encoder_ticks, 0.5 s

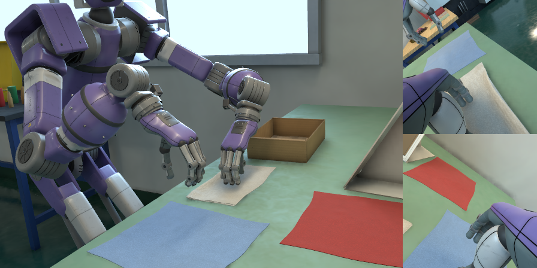R joints 51 33 -3 113 29 -94 17, 534 -288 913, 1 0 -100, 100 -4 1, 50, tips 15 14 124, 21 79 125, 4 80 125, -13 80 122. L joints 84 18 -64 76 80 -67 -44, 522 -45 825, -1 0 -100, -2 100 0, 59, tips 15 -10 125, 21 -84 125, 4 -84 125, -13 -85 122. Torso joints 411. Base. Camera 1026 -975 1228, -52 81 -27, 85 52 -8
2624,2418,2009,3335,2377,978,2240,50,15,14,124,21,79,125,4,80,125,-13,80,122,3000,2248,1326,2910,2961,1286,1547,59,15,-10,125,21,-84,125,4,-84,125,-13,-85,122,411,0,0,2048

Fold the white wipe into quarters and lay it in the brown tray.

2627,2418,2009,3329,2378,980,2238,50,15,14,124,20,79,125,4,80,125,-12,80,121,2995,2243,1324,2898,2962,1289,1529,60,15,-10,125,21,-84,125,4,-85,125,-13,-85,122,411,0,0,2048
